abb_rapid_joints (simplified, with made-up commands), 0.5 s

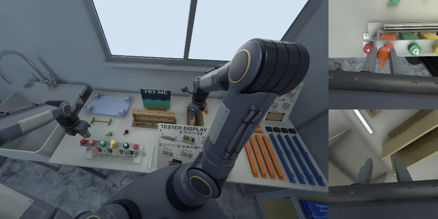R joints -22 16 -51 117 -8 44 -52, 348 -361 212, 0 0 -100, 50 -87 0, 42. L joints 11 37 16 96 -37 55 -11, 495 219 185, 0 0 -100, -60 -80 0, 23. Torso joints 591. Base. Head -25 52. Camera 40 -32 798, 56 -26 -79, -42 -91 0
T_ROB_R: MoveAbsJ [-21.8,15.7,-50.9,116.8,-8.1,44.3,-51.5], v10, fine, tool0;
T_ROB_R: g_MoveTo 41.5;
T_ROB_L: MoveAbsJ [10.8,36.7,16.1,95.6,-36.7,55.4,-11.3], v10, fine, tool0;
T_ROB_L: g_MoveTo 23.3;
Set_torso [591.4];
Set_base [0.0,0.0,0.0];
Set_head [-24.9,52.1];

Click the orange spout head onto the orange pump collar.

T_ROB_L: MoveAbsJ [9.4,33.1,15.0,100.0,-35.5,54.4,-4.4], v50, fine, tool0;
T_ROB_L: g_MoveTo 15.3;
Set_base [0.0,-0.1,0.0];
Set_head [-24.8,52.1];
